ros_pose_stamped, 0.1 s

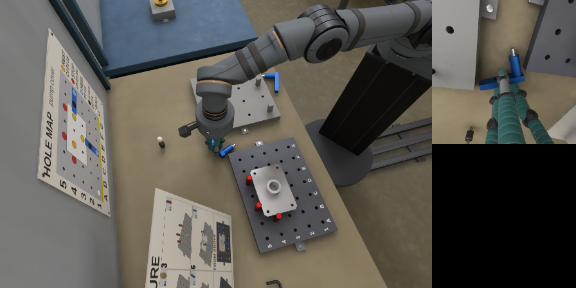R 656 -316 880, 4 -1 -100, -31 95 -2, 19. Base. Camera 923 -52 1606, -34 -33 -88, -64 77 -4
pose: {position: {x: 0.6558, y: -0.3157, z: 0.8798}, orientation: {x: -0.155, y: 0.988, z: -0.007, w: 0.020}}
gripper: {position: 0.0194}
base: {forward: 0.0000, left: 0.0000, turn_left: 0.000}

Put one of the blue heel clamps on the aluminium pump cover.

pose: {position: {x: 0.6553, y: -0.3157, z: 0.8845}, orientation: {x: -0.166, y: 0.986, z: -0.011, w: 0.019}}
gripper: {position: 0.0002}
base: {forward: 0.0001, left: -0.0001, turn_left: 0.000}
